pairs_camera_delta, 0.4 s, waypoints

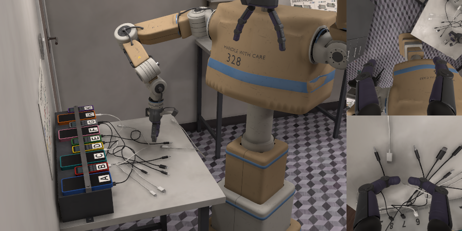R -71 94 1628, -3 89 46, -13 45 -88, 15, tips 0 -16 130, 0 16 131. L 237 -207 1117, 2 90 44, -72 -30 63, 126, tips 0 75 146, 0 -74 147. Base. Camera 870, -2 -90 -44

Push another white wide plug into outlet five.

R: position x=+42 y=-8 z=+40 rotation rx=-0.8 ry=+5.2 rz=+2.2 grip=+1 thumb thumb_x=+0 thumb_y=+0 thumb_z=+1 index index_x=+0 index_y=+0 index_z=+0 | L: position x=+0 y=+0 z=+0 rotation rx=-0.1 ry=+0.0 rz=+0.0 | base forward=+0 left=+0 turn_left=+0.0
